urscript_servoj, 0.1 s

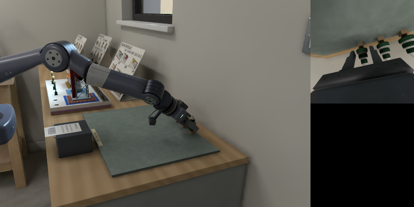R joints 30 82 23 37 39 -52, 806 -340 43, 73 0 -68, -1 100 0, 45. Torso joints 512. Base. Camera 303 -1121 452, 39 86 -33, 91 -40 1
servoj([0.5288, 1.4259, 0.3985, 0.6400, 0.6731, -0.9155])
rq_move(151)
set_torso([0.512])
set_base([0.000, 0.000, 0.0000])

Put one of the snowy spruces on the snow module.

servoj([0.5284, 1.4267, 0.3965, 0.6379, 0.6748, -0.9129])
rq_move(193)
